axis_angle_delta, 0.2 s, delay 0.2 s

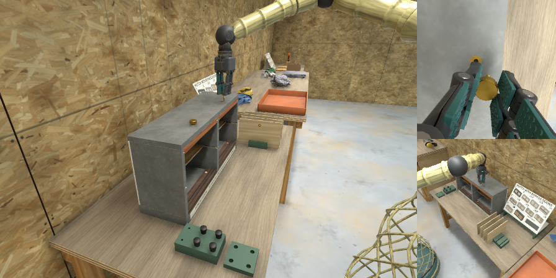R 808 -421 382, 1 3 -100, -90 44 0, 22. Base. Camera 700 654 632, 15 -90 -42, -99 -16 -1

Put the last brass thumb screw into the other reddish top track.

position: 1.1 -2.2 0.0; rotation: 0.06 -0.16 0.98 4.2; gripper: 0.0
base: 0.0 0.0 0.0
